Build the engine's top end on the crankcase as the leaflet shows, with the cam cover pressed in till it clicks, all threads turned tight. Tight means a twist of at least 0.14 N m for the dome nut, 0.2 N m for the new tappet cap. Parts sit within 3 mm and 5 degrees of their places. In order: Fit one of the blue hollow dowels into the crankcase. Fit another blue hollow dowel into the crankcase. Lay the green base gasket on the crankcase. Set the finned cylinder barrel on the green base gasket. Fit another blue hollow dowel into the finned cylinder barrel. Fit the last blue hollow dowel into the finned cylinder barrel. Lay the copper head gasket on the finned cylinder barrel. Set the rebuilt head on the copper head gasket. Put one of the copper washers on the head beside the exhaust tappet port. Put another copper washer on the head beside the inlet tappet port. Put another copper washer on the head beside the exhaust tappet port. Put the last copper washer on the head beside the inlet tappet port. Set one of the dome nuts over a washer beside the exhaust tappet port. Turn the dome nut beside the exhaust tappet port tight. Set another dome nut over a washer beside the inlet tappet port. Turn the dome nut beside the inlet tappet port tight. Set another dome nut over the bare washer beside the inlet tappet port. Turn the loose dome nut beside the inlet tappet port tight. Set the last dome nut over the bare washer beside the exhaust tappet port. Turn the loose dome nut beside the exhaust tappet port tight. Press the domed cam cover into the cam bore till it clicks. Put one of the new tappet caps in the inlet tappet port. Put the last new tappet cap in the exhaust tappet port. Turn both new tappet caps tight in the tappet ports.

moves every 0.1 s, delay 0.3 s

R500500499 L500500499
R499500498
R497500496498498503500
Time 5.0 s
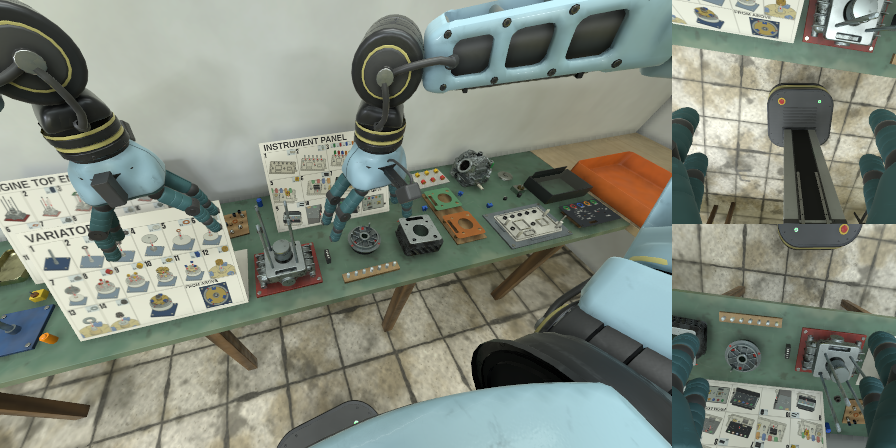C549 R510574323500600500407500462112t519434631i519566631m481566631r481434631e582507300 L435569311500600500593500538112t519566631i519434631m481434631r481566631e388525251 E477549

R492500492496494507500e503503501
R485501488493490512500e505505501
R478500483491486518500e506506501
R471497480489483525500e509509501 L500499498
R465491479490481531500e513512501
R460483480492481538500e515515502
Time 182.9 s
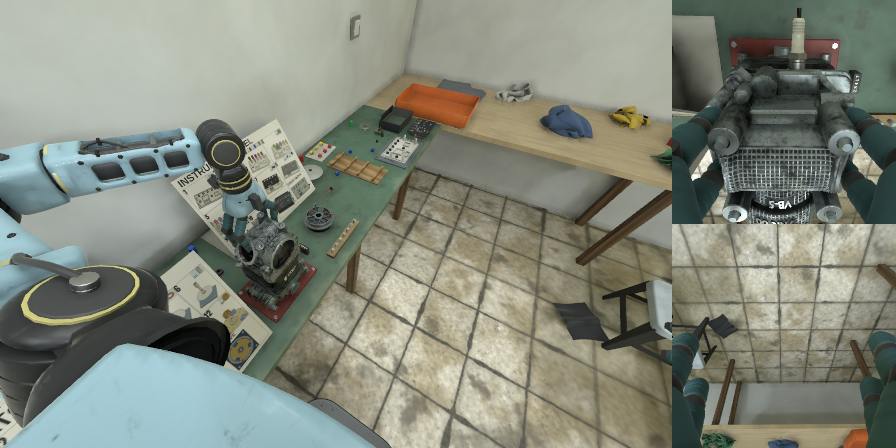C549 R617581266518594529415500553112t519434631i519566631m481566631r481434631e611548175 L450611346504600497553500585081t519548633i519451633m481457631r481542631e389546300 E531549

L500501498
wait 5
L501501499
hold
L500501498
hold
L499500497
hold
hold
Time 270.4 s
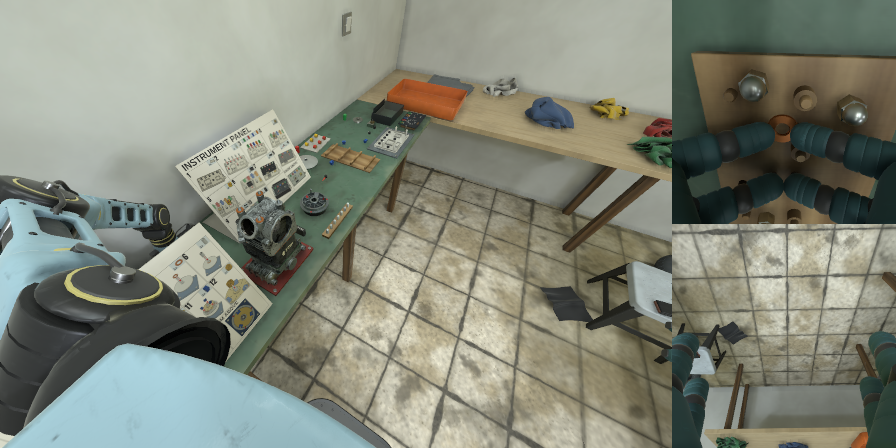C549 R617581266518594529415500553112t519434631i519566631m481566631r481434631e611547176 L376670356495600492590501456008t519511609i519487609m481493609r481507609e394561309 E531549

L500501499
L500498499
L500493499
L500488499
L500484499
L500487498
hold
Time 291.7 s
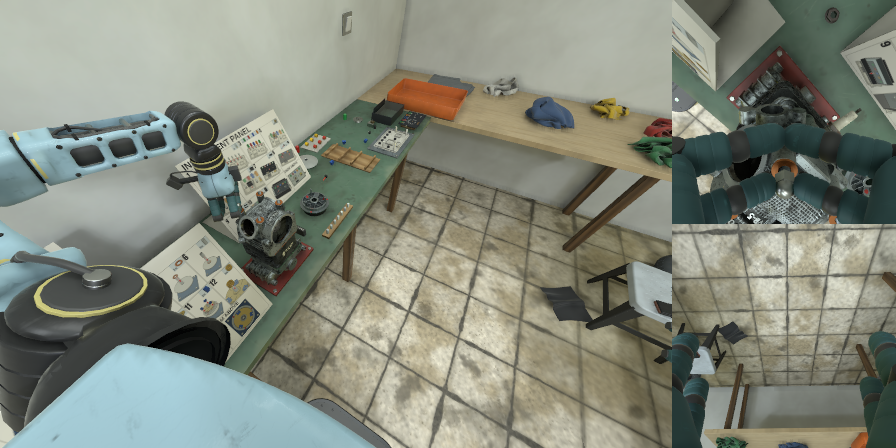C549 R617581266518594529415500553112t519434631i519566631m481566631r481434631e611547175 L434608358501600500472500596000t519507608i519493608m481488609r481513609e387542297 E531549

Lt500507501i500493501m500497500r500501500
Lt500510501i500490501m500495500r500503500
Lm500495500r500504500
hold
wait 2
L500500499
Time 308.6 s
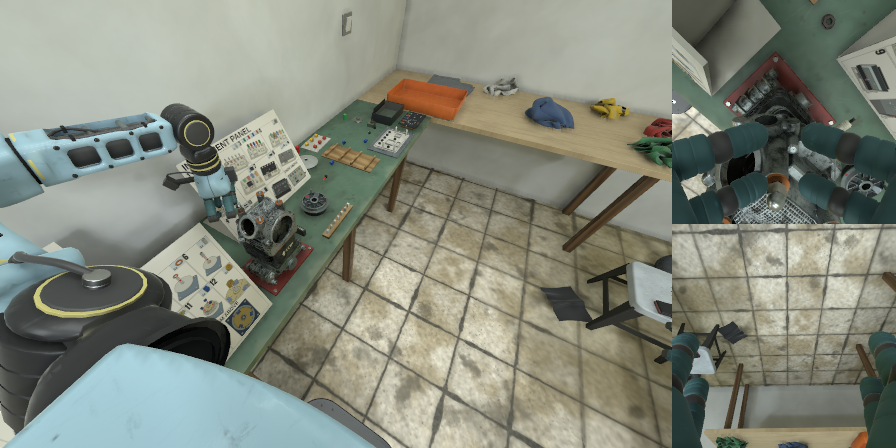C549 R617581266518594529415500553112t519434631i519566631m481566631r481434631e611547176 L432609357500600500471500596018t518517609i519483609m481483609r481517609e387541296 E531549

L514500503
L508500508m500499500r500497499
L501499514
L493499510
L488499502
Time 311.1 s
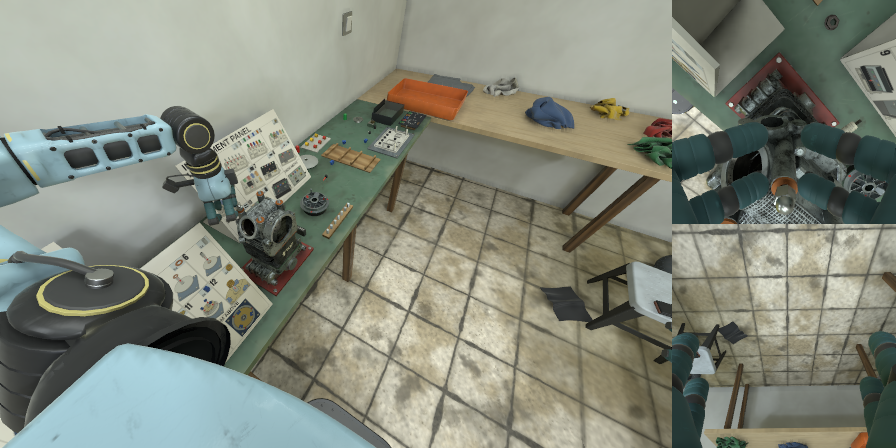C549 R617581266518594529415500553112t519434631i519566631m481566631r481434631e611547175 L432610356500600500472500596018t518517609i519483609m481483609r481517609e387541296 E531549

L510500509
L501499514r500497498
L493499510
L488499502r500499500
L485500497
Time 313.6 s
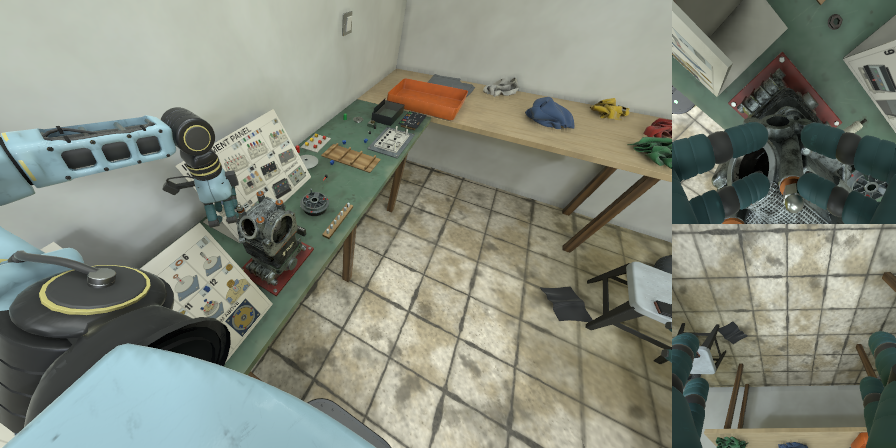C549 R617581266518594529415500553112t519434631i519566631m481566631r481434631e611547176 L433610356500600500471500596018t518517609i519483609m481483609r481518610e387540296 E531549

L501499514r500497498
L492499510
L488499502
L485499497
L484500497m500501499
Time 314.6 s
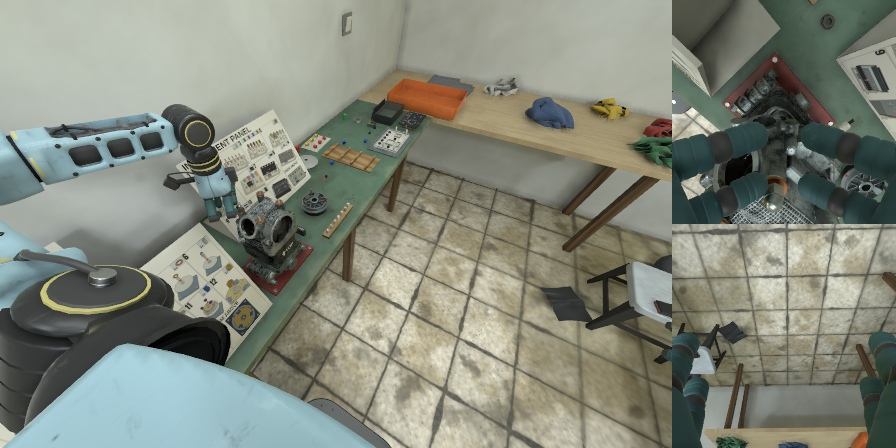C549 R617581266518594529415500553112t519434631i519566631m481566631r481434631e611547176 L431610359500600500472500596018t518517609i519483609m481482609r481517609e388541297 E531549

L500499498
hold
L500499498
L501499495e500503500
L503499491500500501500
L506499494
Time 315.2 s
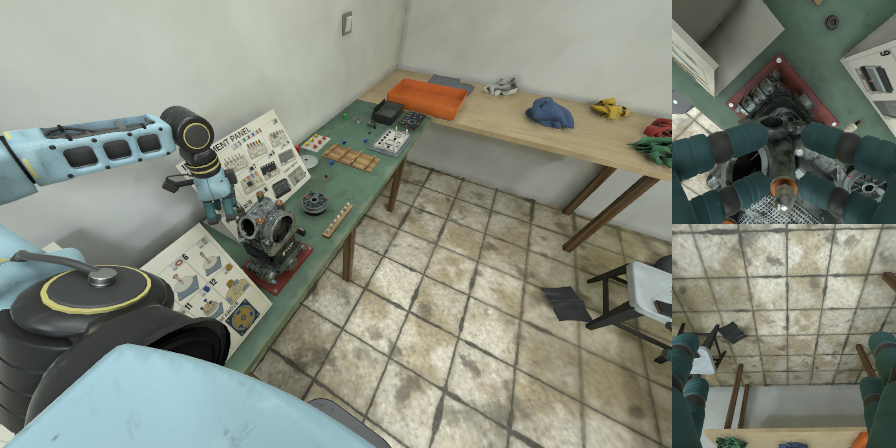C549 R617581266518594529415500553112t519434631i519566631m481566631r481434631e611547176 L431610357500600500471500596018t518517609i519483609m481483609r481517609e387540296 E531549

L510500500
L513500503
L515500503
L509500509r500498500
L501499514500500500500r500497499
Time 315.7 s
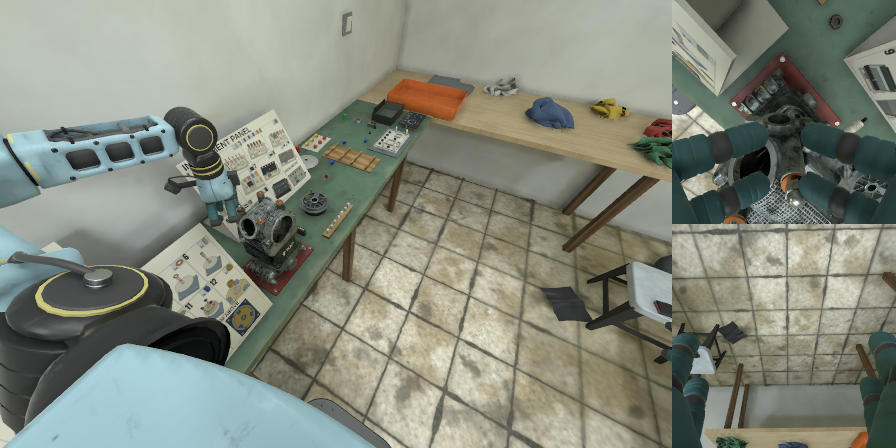C549 R617581266518594529415500553112t519434631i519566631m481566631r481434631e611547176 L434610356500600500471500596018t518517609i519483609m481483609r481518609e387541296 E531549

L493499510
L488499502r500499500
L485500497
L484500496m500501499
L490500490m500502498
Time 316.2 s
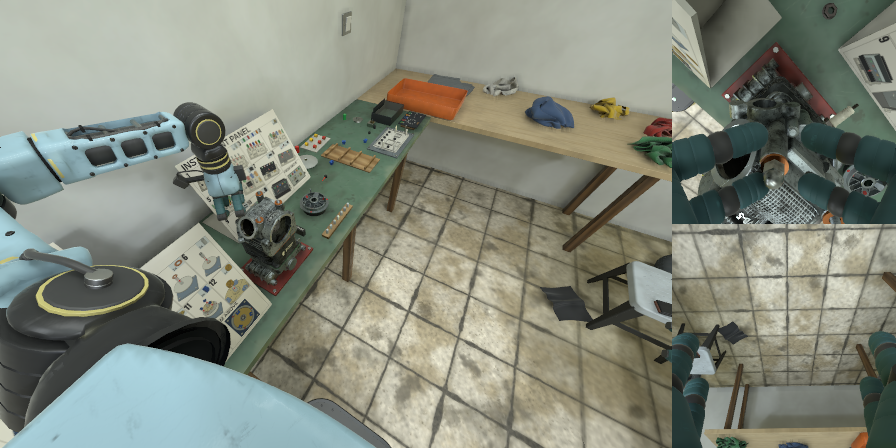C549 R617581266518594529415500553112t519434631i519566631m481566631r481434631e610547175 L435610360500600499471500596018t518517609i519483609m481482610r481517609e388544301 E531549

L499500484m500503498
L508500487m500502499
L512499495m500501500r500501500
L514499501
L514499503r500499499
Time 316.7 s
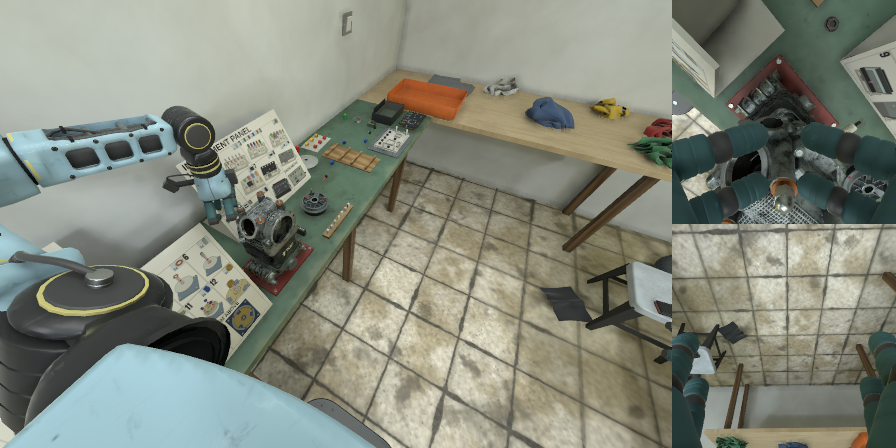C549 R617581266518594529415500553112t519434631i519566631m481566631r481434631e611547175 L432610356500600500471500596018t518517609i519483609m481483609r481517609e387541296 E531549

L508499509
L500499514r500497498
L493499510
L488500502r500499500
L485500497
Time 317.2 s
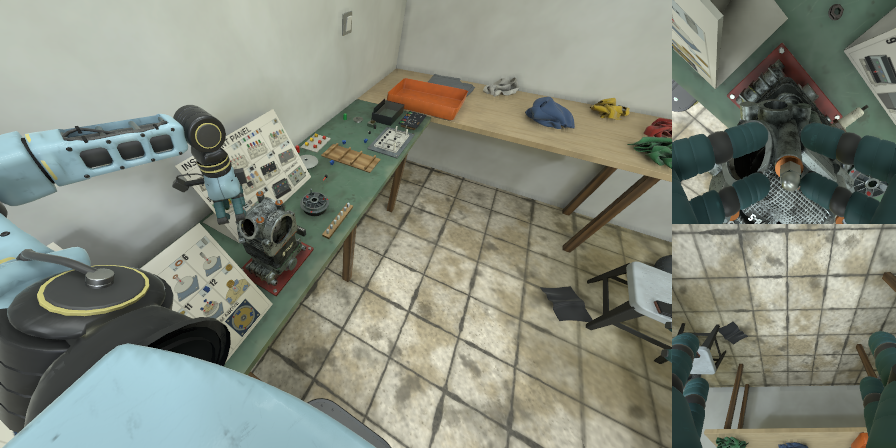C549 R617581266518594529415500553112t519434631i519566631m481566631r481434631e611547175 L436610359500600499471500596018t518517609i519483609m481483609r481518609e388544300 E531549

L484500496
L491500490
L500500484
L508500487
L512499495
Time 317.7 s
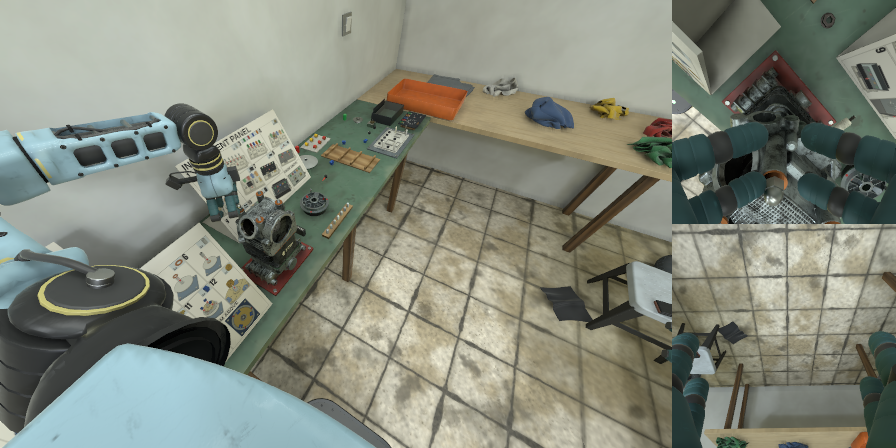C549 R617581266518594529415500553112t519434631i519566631m481566631r481434631e611547176 L431610359500600500471500596018t518517609i519483609m481481610r481517609e388542299 E531549

L514499501
L514499503
L508500509
L500499514r500497498
L493499510
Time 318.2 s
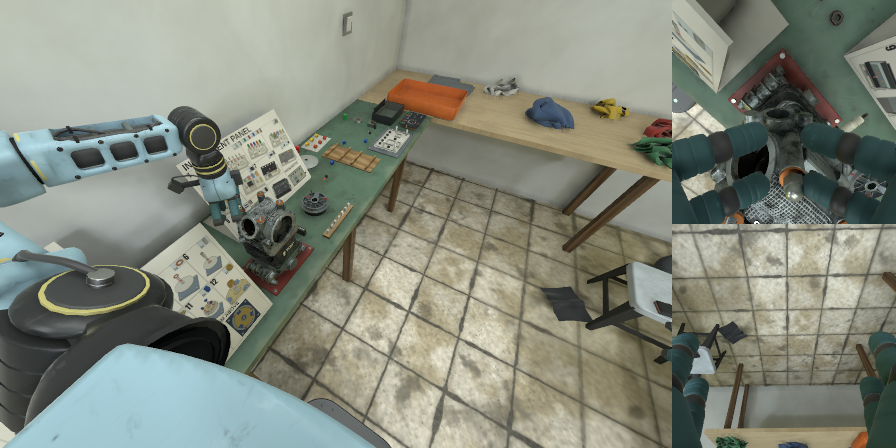C549 R617581266518594529415500553112t519434631i519566631m481566631r481434631e611547176 L435610357500600500471500596018t518517609i519483609m481483609r481519610e388542297 E531549

L488499502
L485500497
L484500495m500501499
L490500489m500502499r500500501
L499500484m500503499
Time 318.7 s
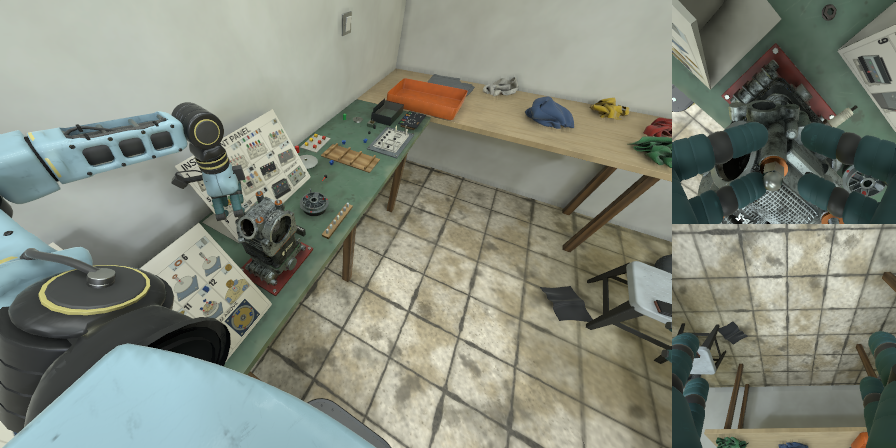C549 R617581266518594529415500553112t519434631i519566631m481566631r481434631e610547176 L434610360500600500471500596018t518517609i519483609m481481610r481517609e388544300 E531549

L507500487
L512499495m500501500
L514499501
L515500502r500499499
L510500504
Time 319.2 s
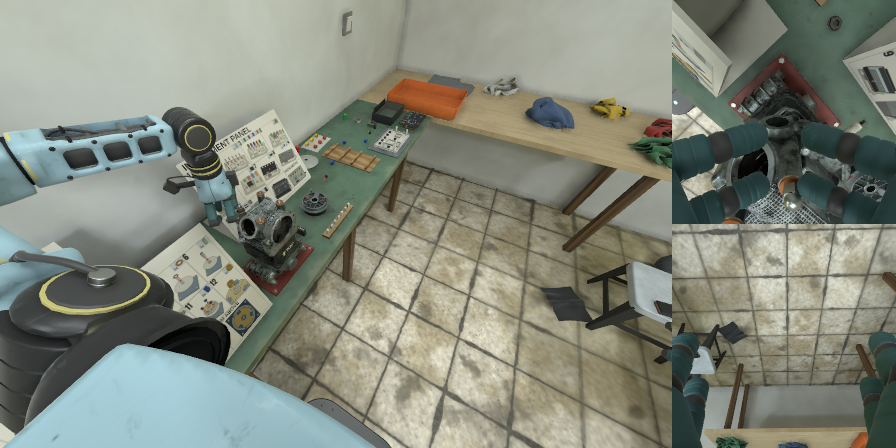C549 R617581266518594529415500553112t519434631i519566631m481566631r481434631e611547176 L433610356500600500471500596018t518517609i519483609m481483609r481517610e387540296 E531549

L503499506r500497498
L495498504r500497498
L490499500r500499499
L491500498
hold
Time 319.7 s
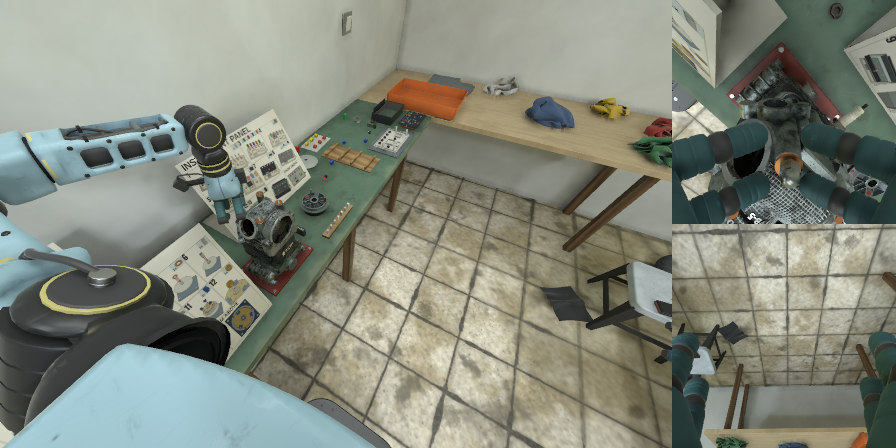C549 R617581266518594529415500553112t519434631i519566631m481566631r481434631e611547175 L436610358500600500471500596018t518517609i519483609m481483609r481517609e388543299 E531549

hold
hold
Lt500495500i500505500m500505500r500495501
hold
L499499499t500495500i500505500m500505500
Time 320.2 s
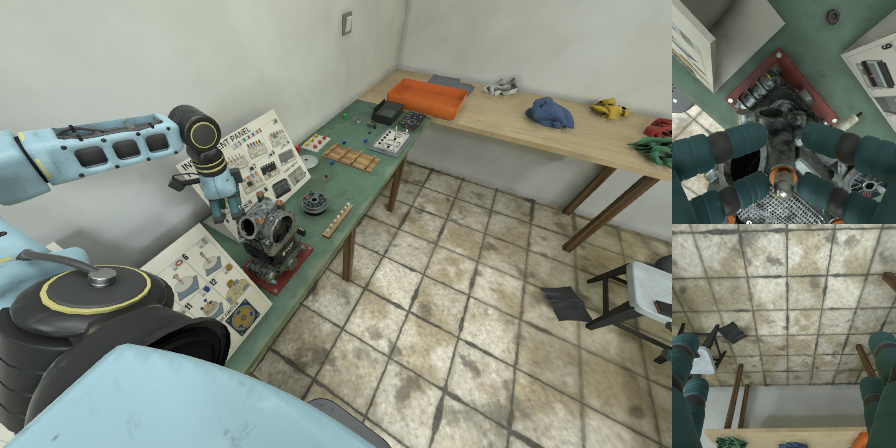C549 R617581266518594529415500553112t519434631i519566631m481566631r481434631e611547176 L434610358500600500471500596018t518517609i519483609m481483609r481517609e388542298 E531549

Lt500495500i500505500r500499500
Lt500495500i500505500m500500499r500500499
Lt500495500i500505500m500500499
Lt500495500i500505500r500500499
Lt500500499i500501499m500502499r500498499
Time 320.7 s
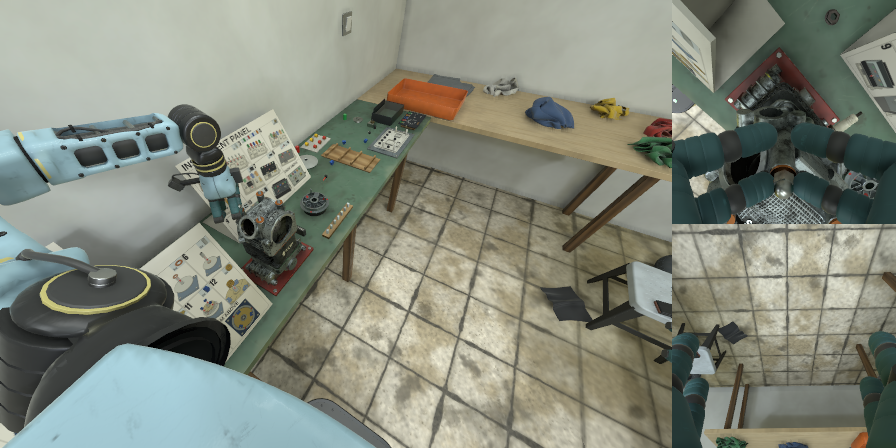C549 R617581266518594529415500553112t519434631i519566631m481566631r481434631e611547176 L434610358500600500471500596005t518511609i519489609m481487610r481513610e388542298 E531549

L499500499500501500500t500497497i500506495m500509495r500491495
L499500500500506500500t500495494i500509491m500512491r500488491
L499500501500512500500t500489490i500516484m500519483r500482484
L499499502500518500500t500492493i500512489m500516487r500485487
L499499503500521500500t500496497i500506495m500512491r500489492
L499500503500523500500t500501500i500501499m500507496r500493496
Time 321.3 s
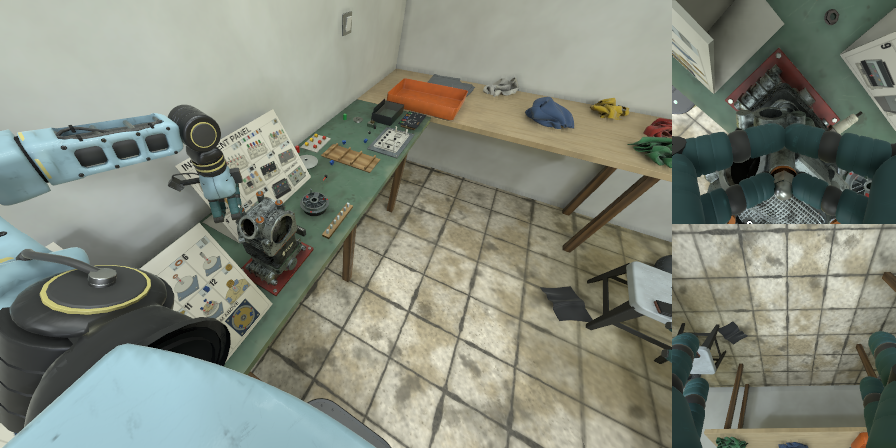C549 R617581266518594529415500553112t519434631i519566631m481566631r481434631e611547176 L434610358500600500473500596000t518506608i519494607m481488609r481512609e388542298 E531549

L500500503500523500500t500504502i500496502m500502499r500498499
L500500503500522500500
L500500502501519500500i500497501
L500500501501512500500t500498498i500503497m500507495r500493495
Lt500490492i500513488m500517486r500484486
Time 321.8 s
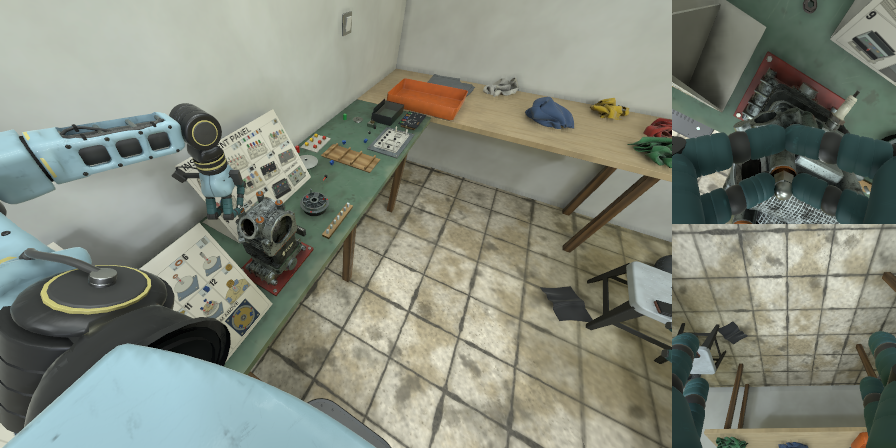C549 R617581266518594529415500553112t519434631i519566631m481566631r481434631e611547176 L434610360499600499505501600000t519507607i519494607m481488609r481512609e388543300 E531549

Lt500485486i500520478m500523476r500477476
Lt500488489i500517482m500523476
Lt500492493i500512488m500520481r500480481
Lt500495495i500509492m500519484r500482484
Lt500499498i500503496m500514489r500486489
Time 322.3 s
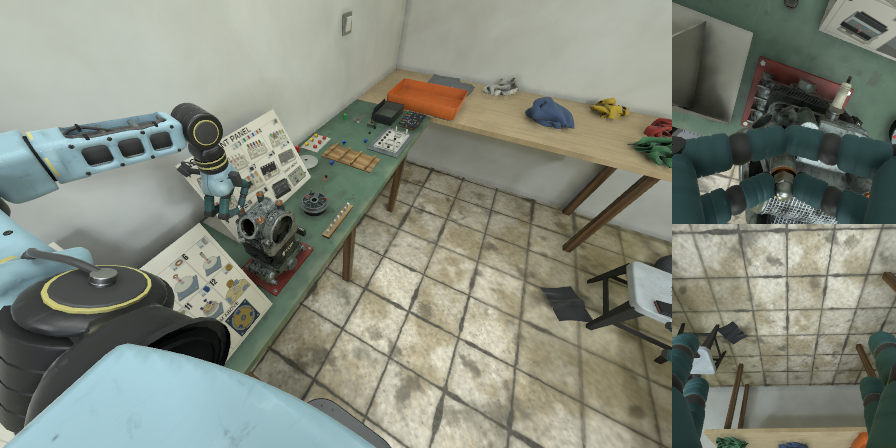C549 R617581266518594529415500553112t519434631i519566631m481566631r481434631e611547176 L434610361499600500522500598000t519505605i519496604m481488609r481512609e389543300 E531549

Lt500509502i500492502m500504496r500496496
Lt500515504i500483505m500496500r500504500
Lt500514504i500483505m500495500r500505500
Li500489504m500494501r500506501
L500499499500498500500t500502501r500504501
L499499497500488499500t500499500i500500501m500499500r500501500
L499499495500475499500t500498500
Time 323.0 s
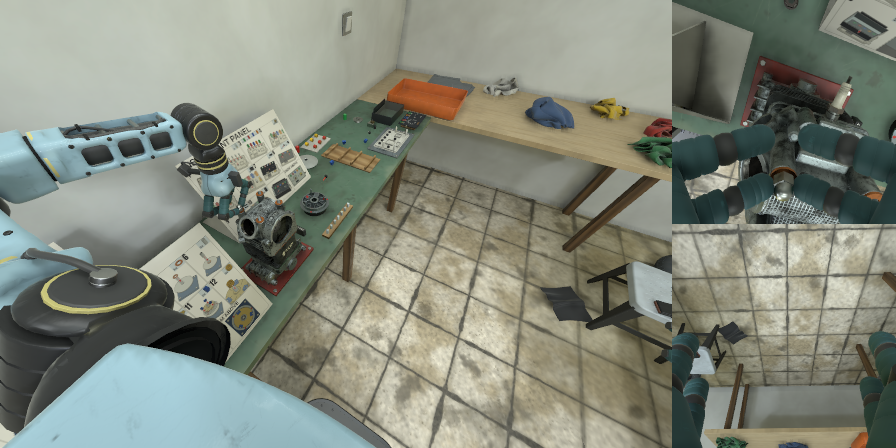C549 R617581266518594529415500553112t519434631i519566631m481566631r481434631e611547176 L434610361499600500522500598017t519518608i519484607m481485609r481514608e389543300 E531549

L500499493500463500500i500502500r500499500
L501499492500456500500t500499500e499501498
L502500491500453500500t500499500
L503500492500453500500t500499500
L503500492499456500500t500499500i500501500
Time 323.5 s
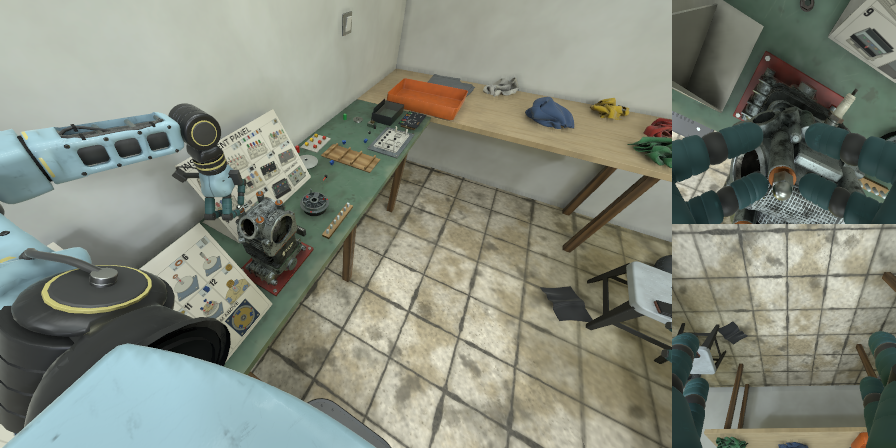C549 R617581266518594529415500553112t519434631i519566631m481566631r481434631e611547176 L434610359500600500489500599022t519519609i519481609m481482609r481517609e388542299 E531549

L504499494499462500500
L502499496500475500500t500499500i500501500
hold
hold
hold
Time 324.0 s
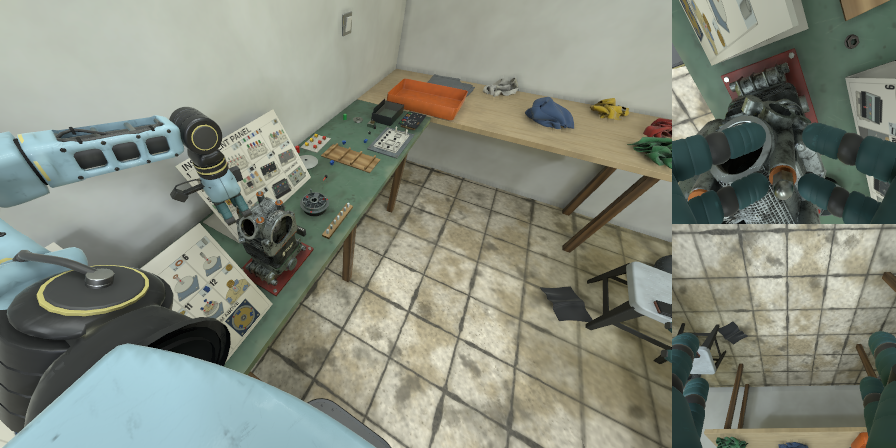C549 R617581266518594529415500553112t519434631i519566631m481566631r481434631e611547176 L435610356500600500430500572019t519518609i519482609m481483609r481517609e388542298 E531549

hold
Lt500495500i500505500m500505500r500495500
hold
Lt500495500m500505500r500495500
Lt500495500i500505500m500505500r500495500
Lt500495500i500505500m500499500r500501500
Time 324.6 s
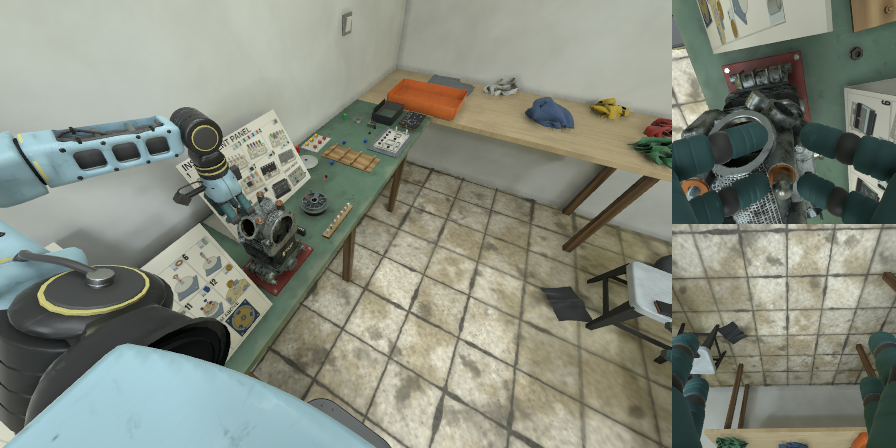C549 R617581266518594529415500553112t519434631i519566631m481566631r481434631e611547176 L435610356500600500426500567015t519515609i519484609m481484609r481515609e388542298 E531549

Lt500495500r500500499
L500500499t500495500i500505500m500499499r500501499
Lt500496500i500505500
Lt500499500i500503500
Lt500500499i500501499m500503499r500497499
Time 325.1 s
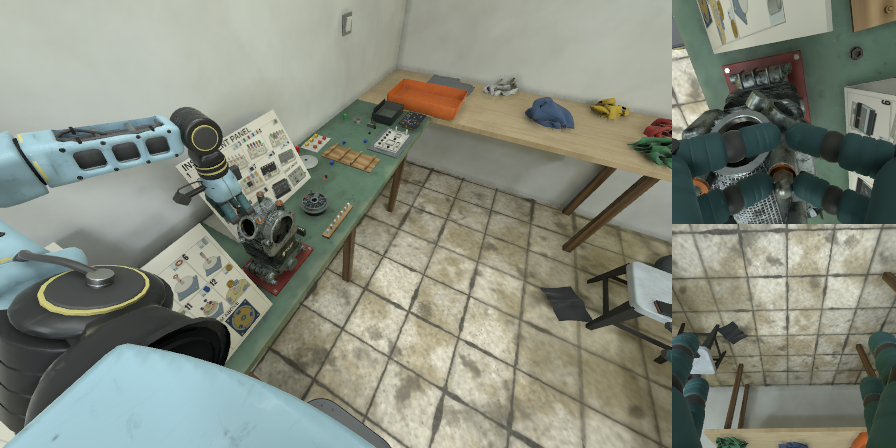C549 R617581266518594529415500553112t519434631i519566631m481566631r481434631e611547176 L435610356500600500426500568000t519508609i519491609m481486610r481513609e388542298 E531549

L500499499500503500500i500501498
L499499500500508500500t500498499i500502498m500504499r500496499
L498500500500514500500t500498499
L498500501500518500500
L498500501500520500500m500503498r500497498
L498500502500521500500
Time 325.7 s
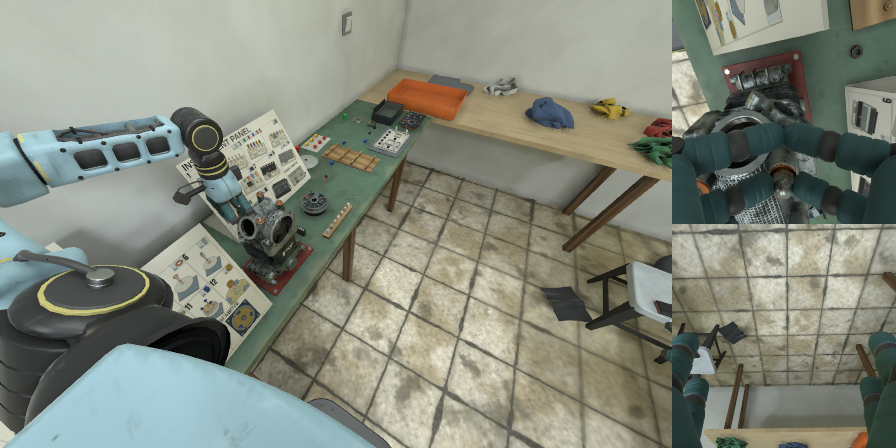C549 R617581266518594529415500553112t519434631i519566631m481566631r481434631e611547176 L435610356500600500429500570000t519506609i519493609m481487609r481513609e388542298 E531549

L498500501500521500500
L498500501500519500500
L498500500500514500500
L499499500
L499499499501503500500
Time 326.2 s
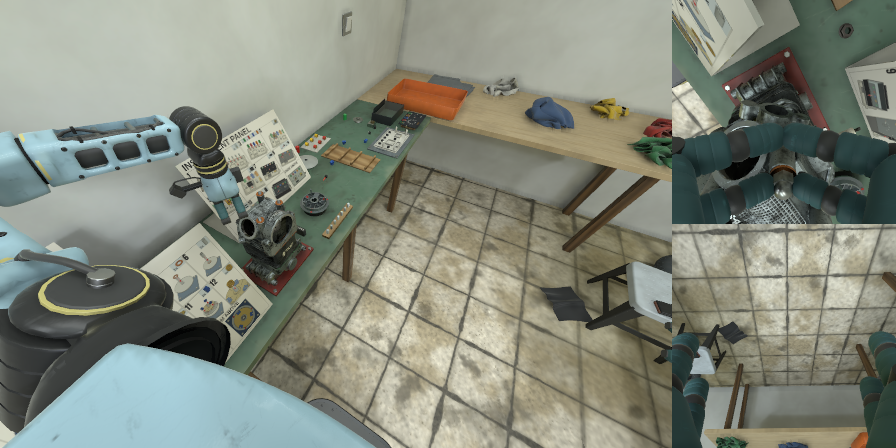C549 R617581266518594529415500553112t519434631i519566631m481566631r481434631e611547176 L434610357500600500456500590000t519506609i519493609m481487609r481513609e388542298 E531549

hold
hold
hold
L500500499500505500500
L499500500500510500500
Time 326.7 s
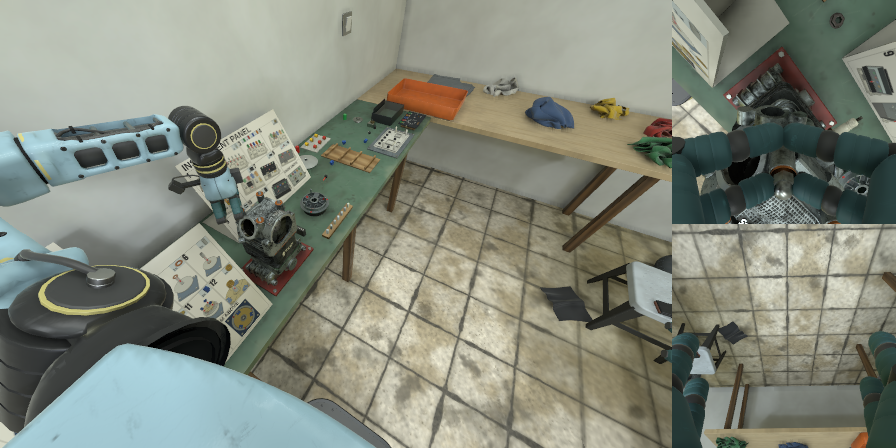C549 R617581266518594529415500553112t519434631i519566631m481566631r481434631e611547175 L434610358500600500465500594000t519506609i519493609m481487609r481513609e388542298 E531549

L499500501500515500500
L499499502500518500500
L499499502500520500500t500499499i500501499
L499499502500520500500
L499500502501518500500
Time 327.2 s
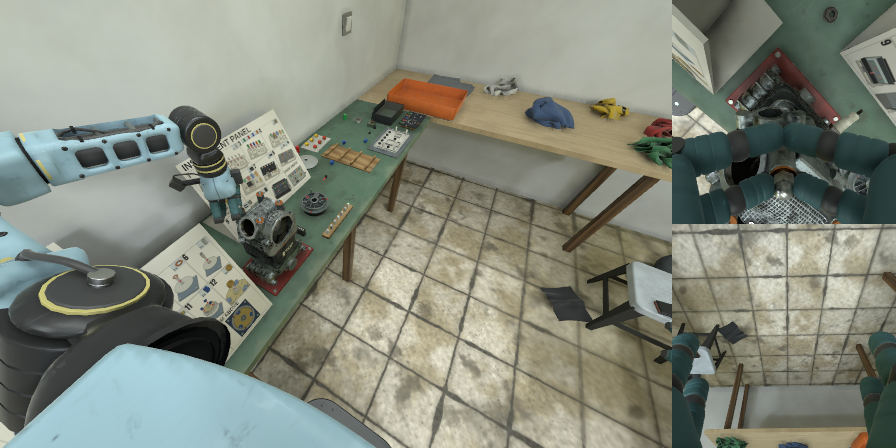C549 R617581266518594529415500553112t519434631i519566631m481566631r481434631e611548175 L434610358500600500477500597000t519506609i519493609m481487609r481513609e388542298 E531549

L500500501501515500500
L500500500500510500500
hold
hold
hold
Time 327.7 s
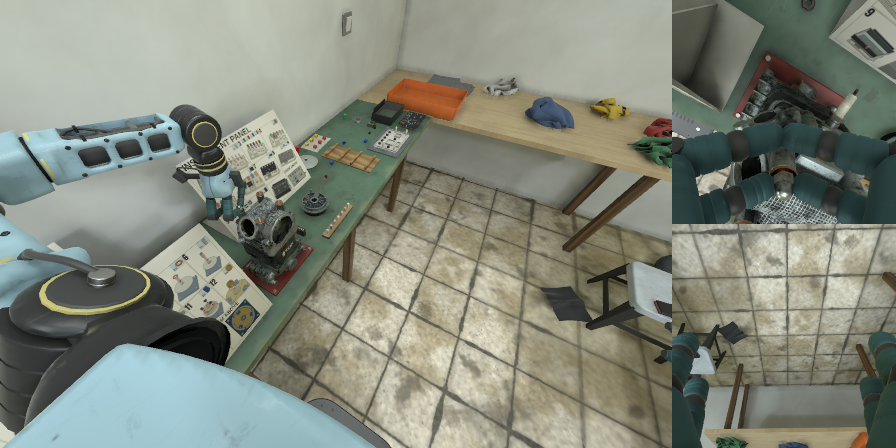C549 R617581266518594529415500553112t519434631i519566631m481566631r481434631e611548175 L434610360500600500505500600000t519506609i519493609m481487609r481513609e388543299 E531549

L500499500501506500500
L500499501501512500500
L500499502501517500500
L500500502500520500500
L501500502500520500500
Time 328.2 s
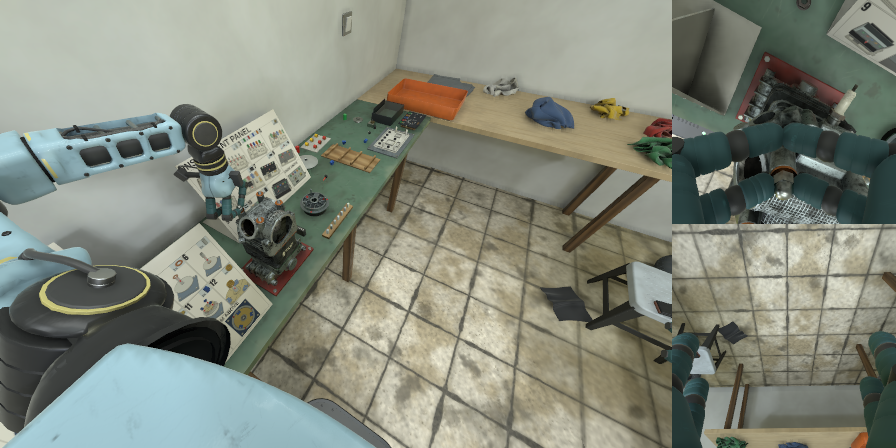C549 R617581266518594529415500553112t519434631i519566631m481566631r481434631e611547175 L434610360500600500510500599000t519506609i519493609m481487609r481513609e388543299 E531549

L501499502500517500500i500502499
L500499501500511500500
hold
hold
hold
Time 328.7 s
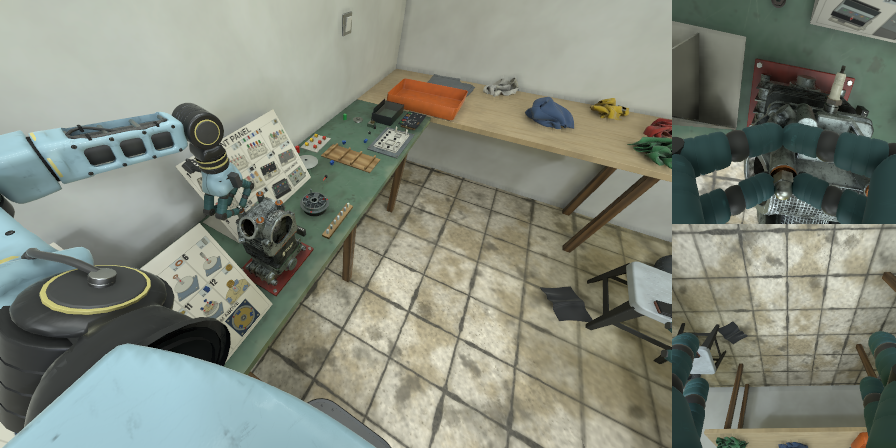C549 R617581266518594529415500553112t519434631i519566631m481566631r481434631e611547175 L434610361500600500537500593000t519506609i519493609m481487609r481513609e389544300 E531549

hold
Li500501499
Lt500502500i500498500m500501499r500499499
Lt500508501i500494501m500498500r500502500
Lt500510500i500491500m500496500r500504500
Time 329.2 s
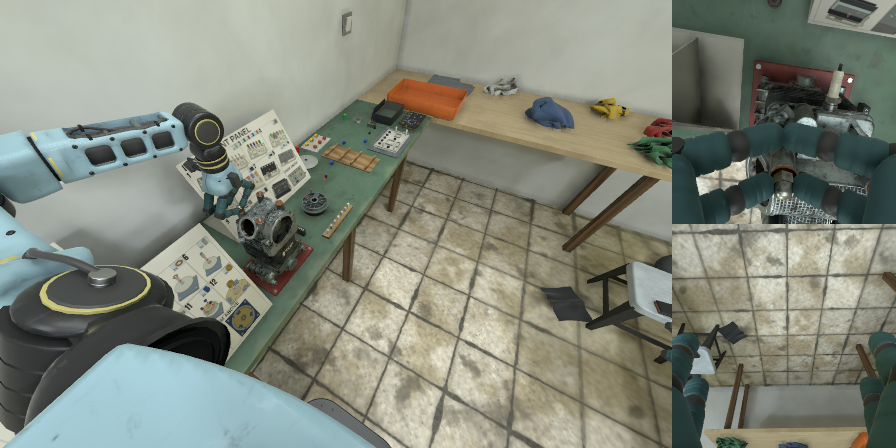C549 R617581266518594529415500553112t519434631i519566631m481566631r481434631e611547176 L434610361500600500540500592000t519506609i519493609m481487609r481513609e389544301 E531549

Lt500509500r500504500
Lm500497500
Li500497500
hold
L500500498500498499500
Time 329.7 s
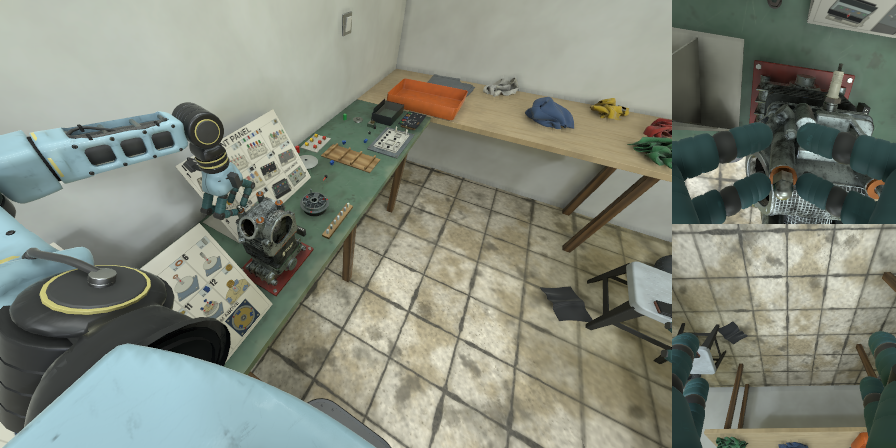C549 R617581266518594529415500553112t519434631i519566631m481566631r481434631e611547175 L434610361500600500540500592016t519516609i519484609m481483609r481517609e389544301 E531549

L500500497500489500500
L499500495500479500500
L499499494500468500500
L499499492500461500500
L499499492500457500500e498501496
L500499492500456500500e498501496
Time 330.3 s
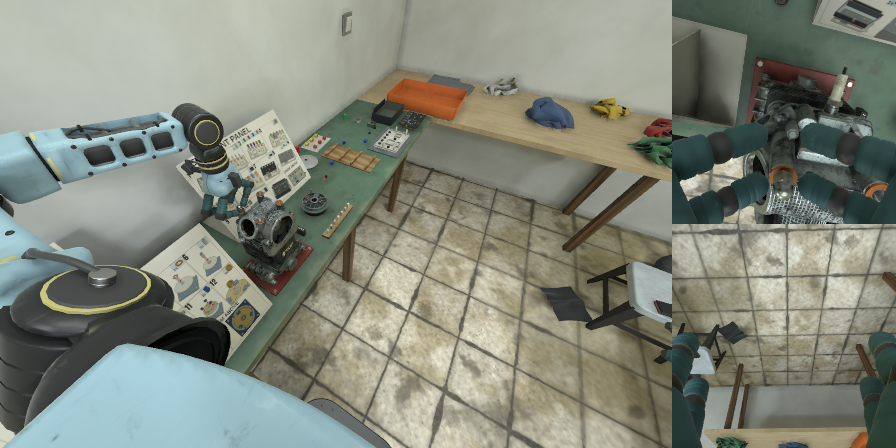C549 R617581266518594529415500553112t519434631i519566631m481566631r481434631e611547175 L434610361500600500529500596018t519517609i519483609m481482609r481517609e389544300 E531549

L502499493500456500500
L503500492500456500500
L503500493500460500500
L503499494499466500500
L502499496499479500500
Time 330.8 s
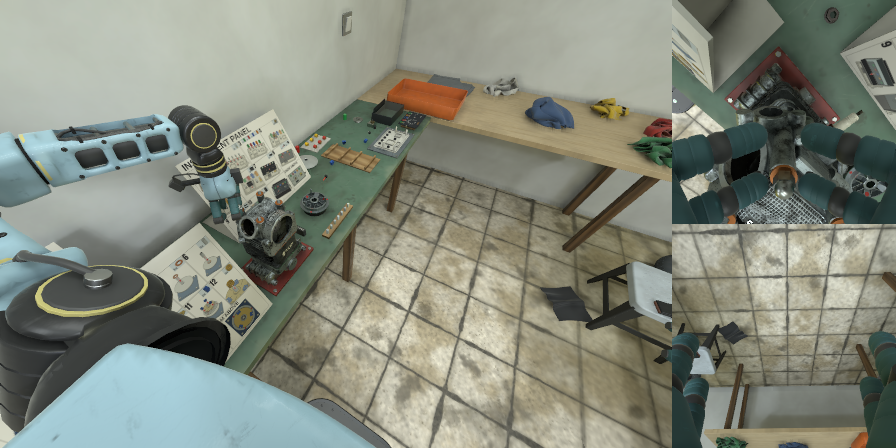C549 R617581266518594529415500553112t519434631i519566631m481566631r481434631e611547176 L434610358500600500466500594018t519517609i519483609m481482609r481517609e388543298 E531549

L501499498500490500500
L500500499
hold
hold
Lt500495500i500505500m500505500r500495500
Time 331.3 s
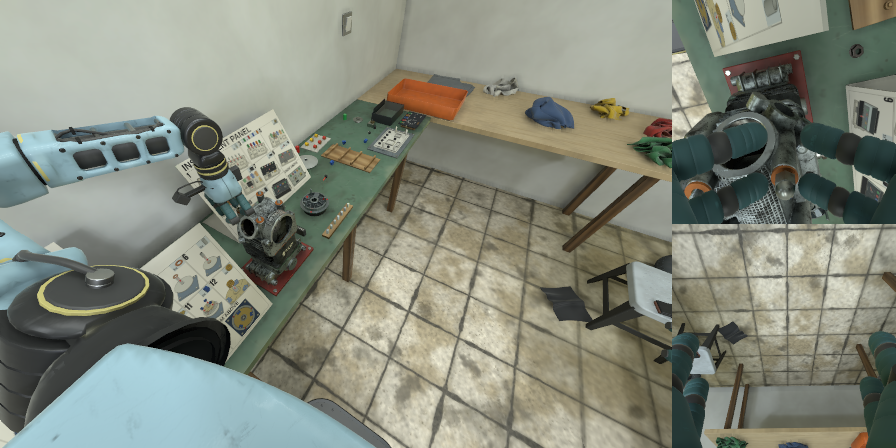C549 R617581266518594529415500553112t519434631i519566631m481566631r481434631e611547176 L435610356500600500428500570018t519517609i519483609m481482609r481517609e388542298 E531549

hold
Lt500495500m500505500r500495500
Lt500495500i500505500m500505500r500499500
Lt500495500i500505500m500501500r500501500
Lt500495500i500505500
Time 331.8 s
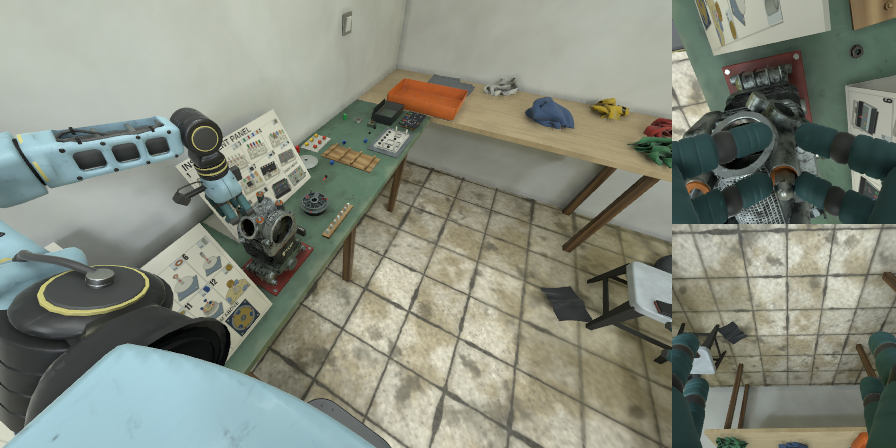C549 R617581266518594529415500553112t519434631i519566631m481566631r481434631e611547176 L435610356500600500428500569010t519513609i519486609m481486609r481514609e388542298 E531549

Lt500495500i500505500m500499499
Lt500496500i500505500
L500500499500501500500t500499498i500502498m500504497r500496497
L499499500500506500500t500498497i500505496m500508496r500493496
L498499500500512500500t500500499i500501498m500504499r500497498
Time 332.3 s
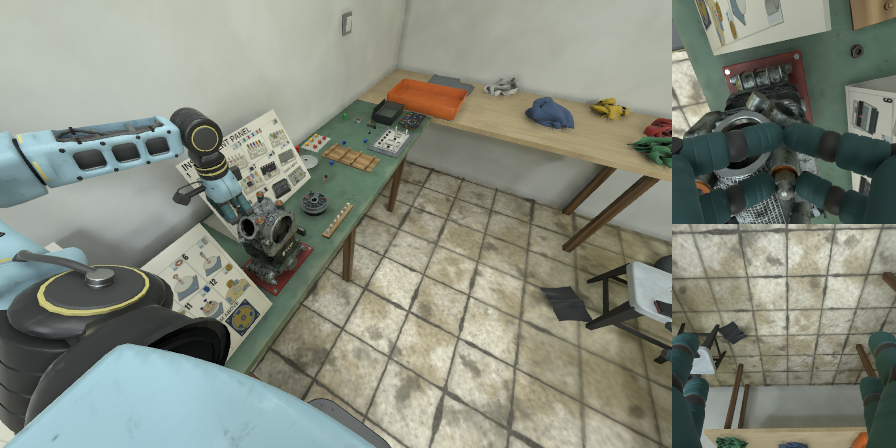C549 R617581266518594529415500553112t519434631i519566631m481566631r481434631e611547176 L435610356500600500428500569000t519506609i519493609m481487609r481515610e388542298 E531549

L497499501500517500500t500499500i500501499m500504499r500497499
L497499502500520500500
L497499502500521500500
L497500502500522500500i500502499
L497500502500520500500
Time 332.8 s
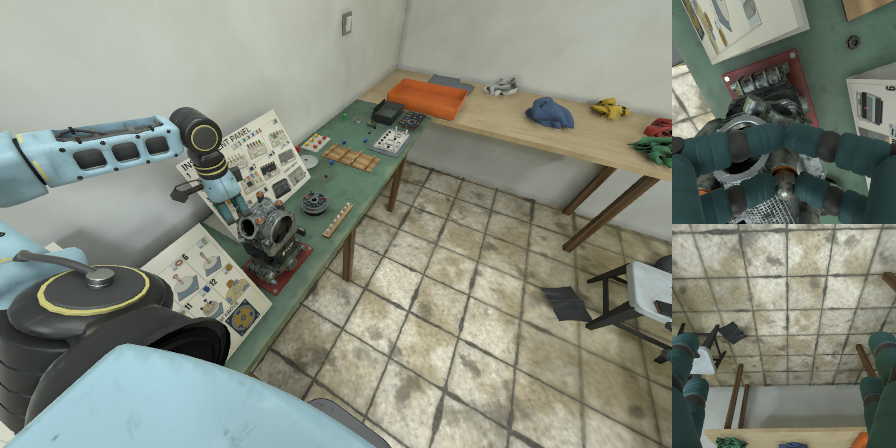C549 R617581266518594529415500553112t519434631i519566631m481566631r481434631e611547176 L435610356500600500439500579000t519506609i519493608m481488609r481514609e387542298 E531549

L498500502500517500500
L498500501500511500500
hold
hold
hold
